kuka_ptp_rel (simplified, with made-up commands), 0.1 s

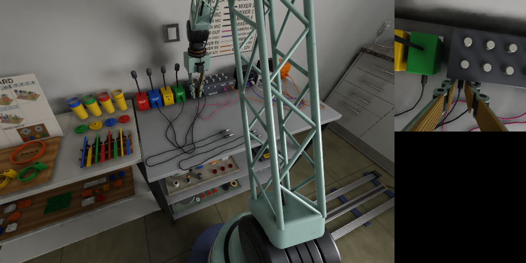R joints 9 36 101 0 40 -8, 817 -120 58, 6 -1 -100, -2 -100 1, 25. Torso joints 29. Base. Head -22 47. Camera 54 181 607, 63 -25 -74, -37 -93 0

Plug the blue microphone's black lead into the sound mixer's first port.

GRIP(25.2)
